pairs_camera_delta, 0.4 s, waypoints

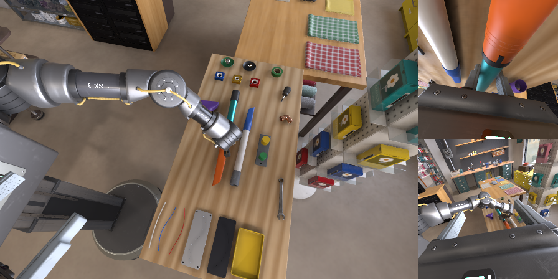R -219 81 245, 45 -72 52, 89 38 -24, 110. L 88 -41 905, 14 -12 98, -97 -19 11, 34. Camera 1697, -2 -41 -91

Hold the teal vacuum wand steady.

R: position x=-1 y=+0 z=+0 | L: position x=-17 y=-8 z=-62 rotation rx=-1.9 ry=-3.3 rz=-4.9 grip=-34
